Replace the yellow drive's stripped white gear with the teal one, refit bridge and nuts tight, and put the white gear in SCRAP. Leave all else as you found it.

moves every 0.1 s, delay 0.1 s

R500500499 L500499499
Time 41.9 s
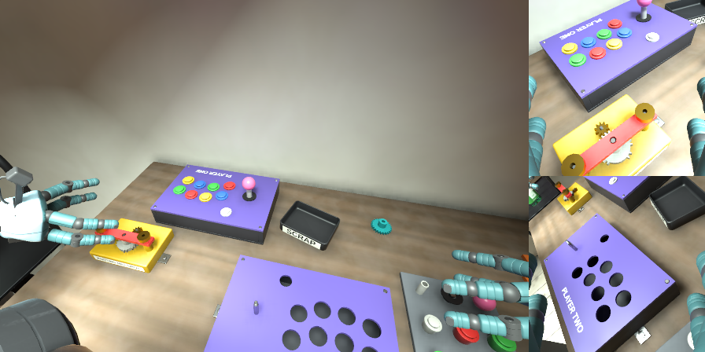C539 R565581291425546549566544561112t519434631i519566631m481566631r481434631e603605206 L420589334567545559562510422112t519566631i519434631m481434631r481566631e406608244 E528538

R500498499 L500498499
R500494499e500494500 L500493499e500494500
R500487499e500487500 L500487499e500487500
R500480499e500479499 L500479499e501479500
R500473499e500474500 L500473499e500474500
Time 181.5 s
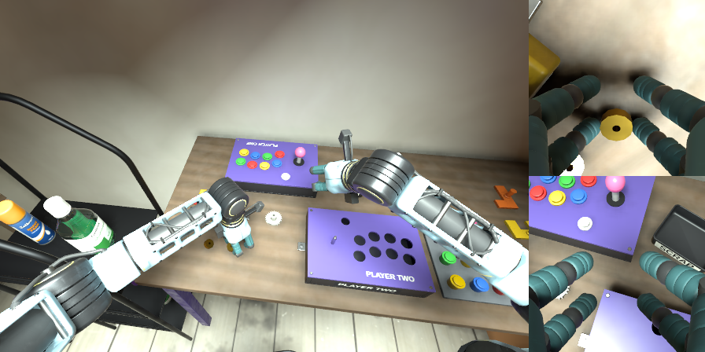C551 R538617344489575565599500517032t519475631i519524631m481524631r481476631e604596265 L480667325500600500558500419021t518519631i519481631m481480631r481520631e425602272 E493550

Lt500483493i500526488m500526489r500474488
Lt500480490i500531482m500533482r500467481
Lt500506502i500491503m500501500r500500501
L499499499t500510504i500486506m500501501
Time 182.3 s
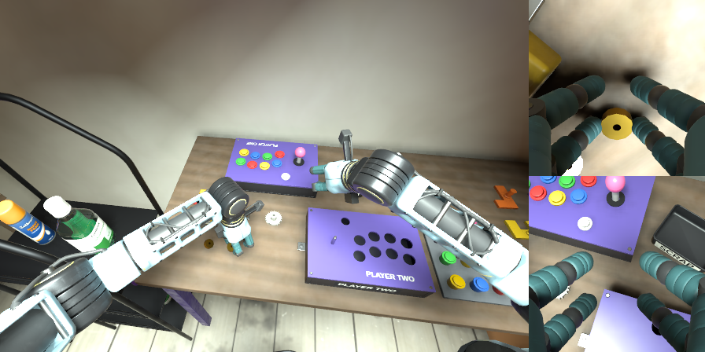C551 R538617344489575565599500517032t519475631i519524631m481524631r481476631e604596265 L480666325500600500559500420018t518517631i519483631m481481632r481520632e425602272 E493550

L497470502500480500500e495495504
L495459504500464500500m500504499r500496499
L493452509500451500500r500496498
L492453524500442500500m500505498r500495498
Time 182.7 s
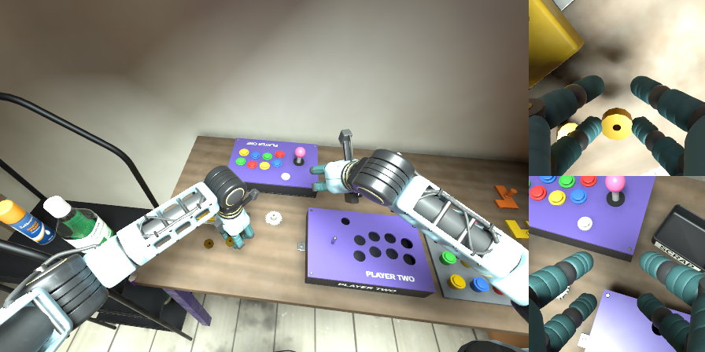C551 R538617344489575565599500517032t519475631i519524631m481524631r481476631e604596265 L479654326500600500581500441018t518517631i519483631m481481632r481519632e424601273 E493550

L492460541500436500500
L492473553500434500500
L492486556500433500500m500506498r500495498e535477525
L492496550500434501500r500494498e534477522
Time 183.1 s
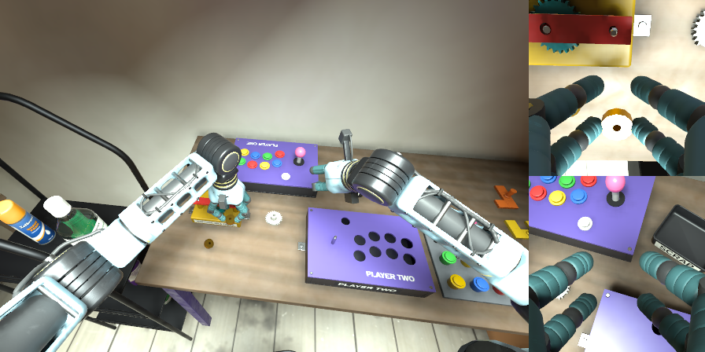C551 R538617344489576565599500517032t519475631i519524631m481524631r481476631e604596265 L477645341501600499600499507018t518517631i519483631m481481631r481519631e432597279 E493550

L492503541501437501500e531479518
L494508527501445501500m500506498e524486511
L495512515501456501500r500493498
L497510506501472500500m500507498
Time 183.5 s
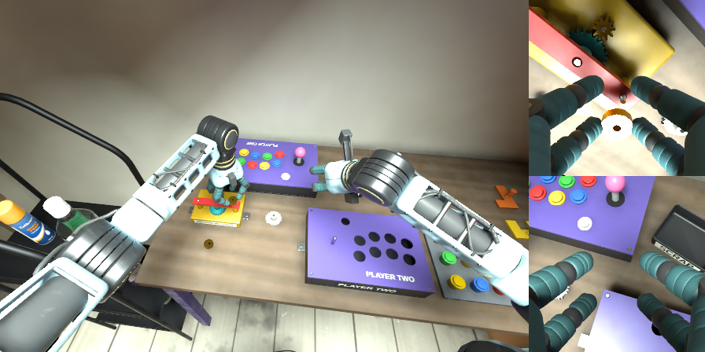C551 R538617344489575565599500517032t519475631i519524631m481524631r481476631e604596264 L475646351500600499577501564018t518517631i519483631m481482631r481519631e440591283 E493550

L498506502501485500500
Lr500492498
hold
hold
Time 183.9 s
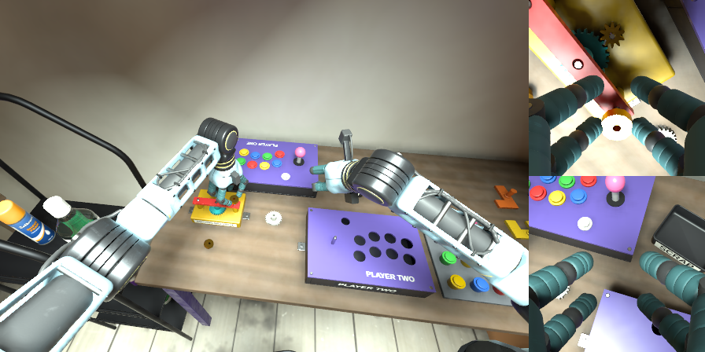C551 R538617344489575565599500517032t519475631i519524631m481524631r481476631e604596264 L475648352500600500568500574018t518517631i519483631m481481631r481519631e441591283 E493550

Lm500508498r500492498
L499500498
Lr500491498
L499500497
L499501497m500509497
L499502497r500491497
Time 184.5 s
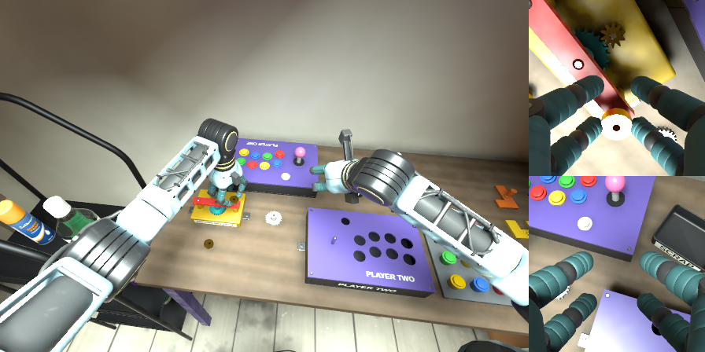C551 R538617344489575565599500517032t519475631i519524631m481524631r481476631e604596264 L475648352500600500568500573018t518517631i519483631m481481632r481518632e441592283 E493550

L499503498
L499504499
L499504499m500510497r500490497
L499504499
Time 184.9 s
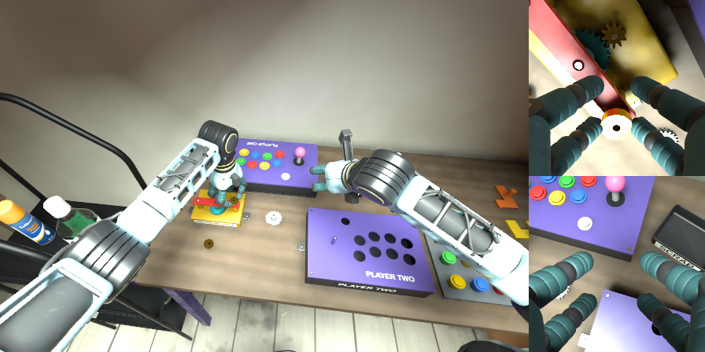C551 R538617344489575565599500517032t519475631i519524631m481524631r481476631e604596264 L475650352500600500568500573018t518517631i519483631m481482631r481518632e441592283 E493550

hold
L499501498r500490496
hold
Lm500510496r500489496
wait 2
L502501500500524500500m500510497
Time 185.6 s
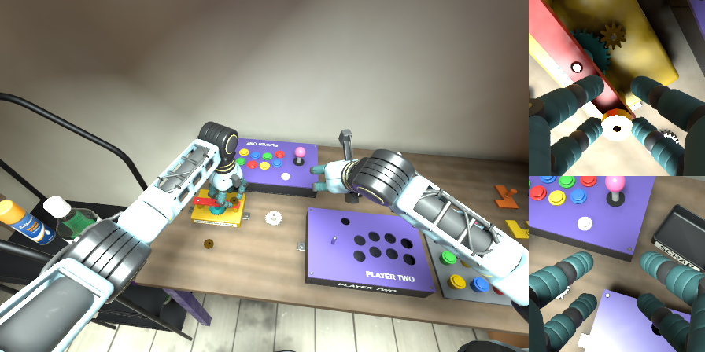C551 R538617344489575565599500517032t519475631i519524631m481524631r481476631e604596265 L475650352500600500568500573018t518517631i519483631m481482631r481518631e441592283 E493550

L506501502500548500500r500488496
L509500503500567500500m500511497
L511500502500575500500
L511500500501579500500
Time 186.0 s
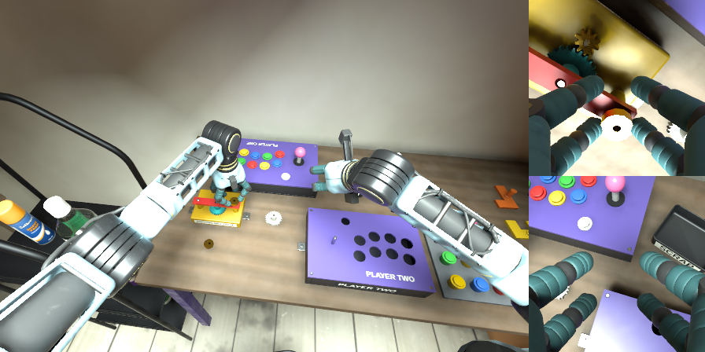C551 R538617344489575565599500517032t519475631i519524631m481524631r481476631e604596264 L477650353500600499597500524018t518517631i519483631m481482631r481518631e443589285 E493550

L511500497501580500500r500488496e501491506
L511500495500580499500
L510500493500580499500r500488496
L508500490500579499500
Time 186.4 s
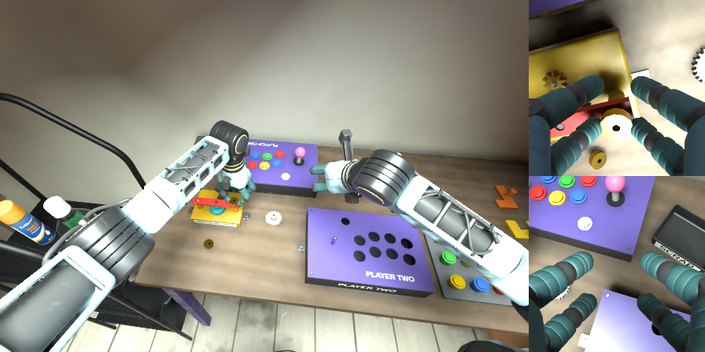C551 R538617344489575565599500517032t519475631i519524631m481524631r481476631e604596264 L481650352499600500582500443018t518517631i519483631m481482631r481518631e443587286 E493550

L506500489500579499500m500512496
L504500487500579500500
L502500487500580500500m500513496r500488496
L499500486499580500500
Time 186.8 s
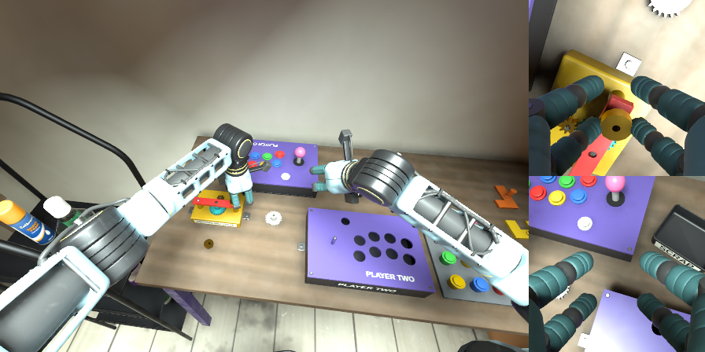C551 R538617344489575565599500517032t519475631i519524631m481524631r481476631e604596264 L483650349499600501510501401018t518517631i519483631m481482631r481518631e440588286 E493550

L496500486499580500500r500487496e483497501
L494500487499580500500e482496501
L492500489499580500500e482494502
L490500491499579500500m500514496
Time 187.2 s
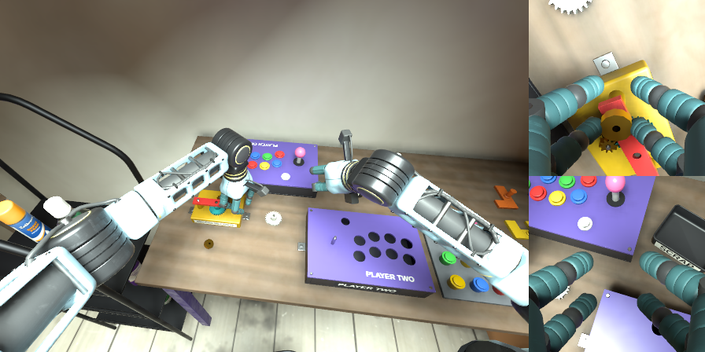C551 R538617344489575565599500517032t519475631i519524631m481524631r481476631e604596264 L481650346499600501431500427018t518517631i519483631m481482631r481518631e434587286 E493550

L489500493499579500500
L488501495499579500500
L487501497499580500500
L487500500499580500500r500486495
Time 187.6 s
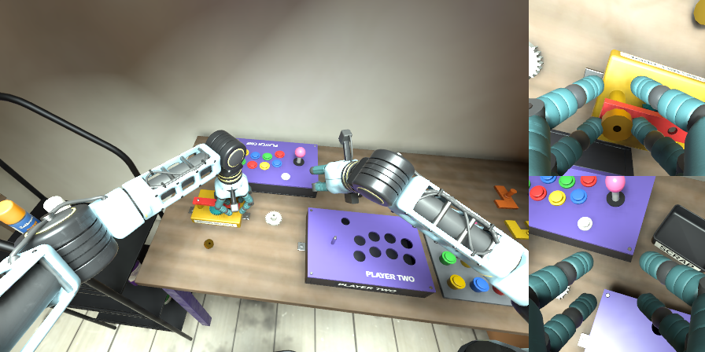C551 R538617344489575565599500517032t519475631i519524631m481524631r481476631e604596265 L478650344500600500400500504018t518517631i519483631m481482631r481518632e429585286 E493550

L488501502499580500500
L489500505500580500500
L490500507500580500500
L493500509500580500500e504488507
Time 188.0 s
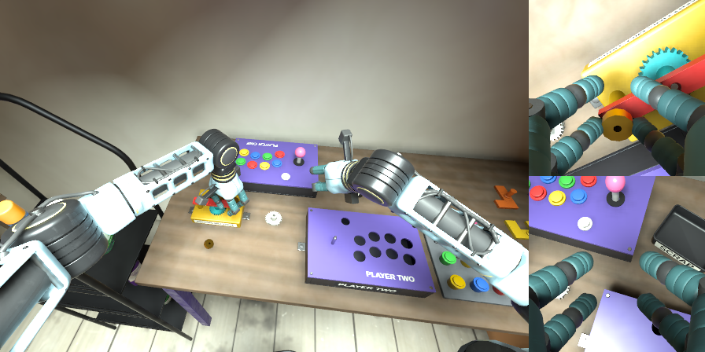C551 R538617344489575565599500517032t519475631i519524631m481524631r481476631e604596264 L475650346500600500438500578018t518517631i519483631m481483631r481519632e427583287 E493550

L495501510500579500500r500485494e508488507
L498501511500579500500e512489507
L500500510500576500500t500506500i500494500m500506496r500490495e514491506
L501500508501557500500t500507500i500493500m500504496r500492495
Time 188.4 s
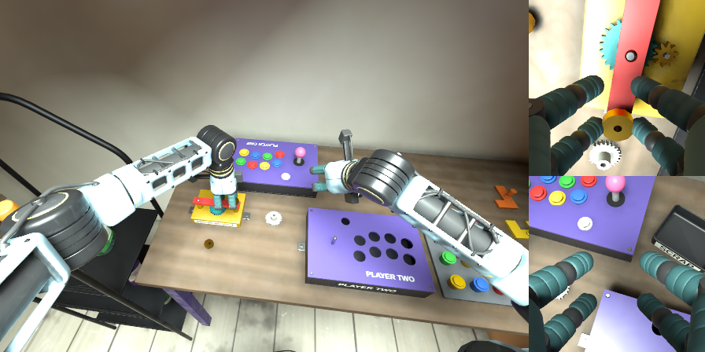C551 R538617344489575565599500517032t519475631i519524631m481524631r481476631e604596265 L474651349500600499517501598021t518519631i519482631m481483631r481519631e429579289 E493550

L501500504501535500500m500503497r500493496
L500500501501517500500m500502498r500494497
Lm500502499r500495498
Lm500501499r500496498
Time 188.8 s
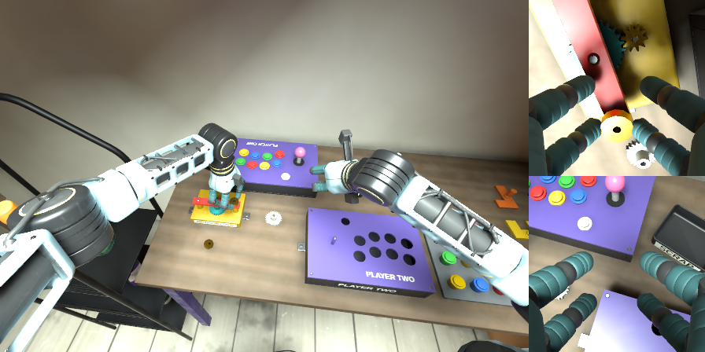C551 R538617344489575565599500517032t519475631i519524631m481524631r481476631e604596264 L474651351500600500546500589032t518524631i519476631m481481629r481519630e431579289 E493550

Lm500499500r500497499
Lr500498499
Lm500498501r500499500
Lm500498501
L499499498500499500500m500496501r500500501
L499499498500494500500r500501500
L498499495500474500500m500497501r500501500
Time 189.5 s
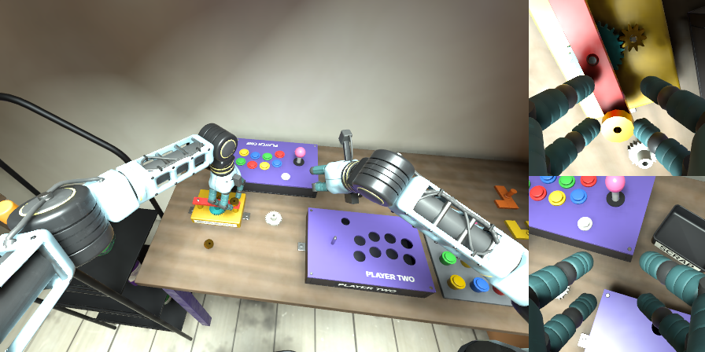C551 R538617344489575565599500517032t519475631i519524631m481524631r481476631e604596264 L474651351500600500546500589032t518524631i519476631m481478630r481521630e431579289 E493550

L497499491500451500500r500502500
L498499488500434500500r500503501
L499499486500425500500
L502499487500421500500e494507496
